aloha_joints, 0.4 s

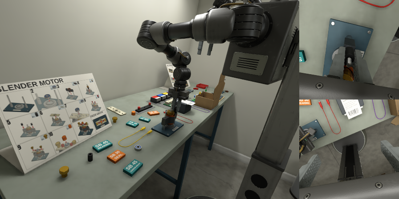R joints 142 12 -118 128 -46 31 -154, 375 -94 429, 0 0 -100, 0 -100 0, 110. L joints 84 14 -119 120 -66 -20 114, 361 124 101, 0 0 -100, -98 -19 0, 16. Torso joints 913. Base. Camera -152 878 447, 66 -68 -32, -68 -72 11
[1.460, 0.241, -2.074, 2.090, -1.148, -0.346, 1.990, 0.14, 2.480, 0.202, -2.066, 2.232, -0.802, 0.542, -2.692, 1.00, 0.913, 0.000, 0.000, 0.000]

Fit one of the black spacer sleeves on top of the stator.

[1.458, 0.240, -2.076, 2.089, -1.147, -0.349, 1.990, 0.29, 2.480, 0.202, -2.066, 2.233, -0.802, 0.543, -2.692, 1.00, 0.913, 0.000, 0.000, -0.001]
